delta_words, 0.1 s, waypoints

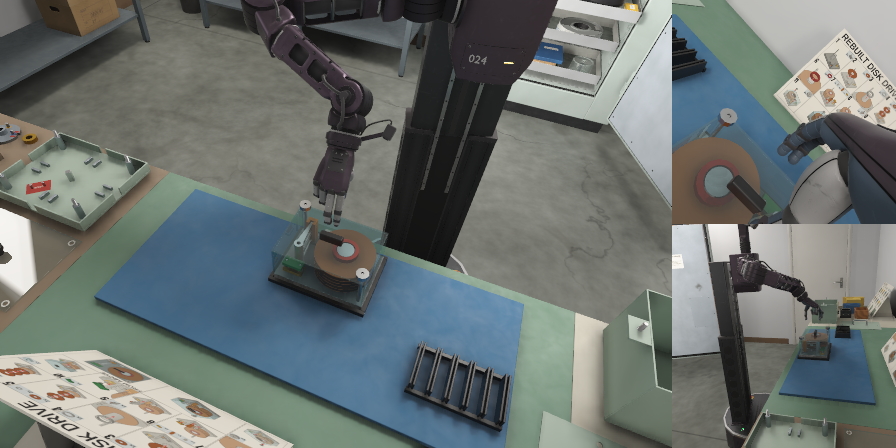R 34 593 576, -1 100 0, -27 0 -96, 60, tips 12 3 104, 20 75 106, 5 75 105, -9 34 55, -18 33 50. Base. Camera 799, 4 74 67, 100 -5 0

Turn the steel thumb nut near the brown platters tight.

R left 42 up 12 away 89 tipaway 1 ccw 18 open 1t500500500i500500500m500500500r500500500l500500500 B500500500
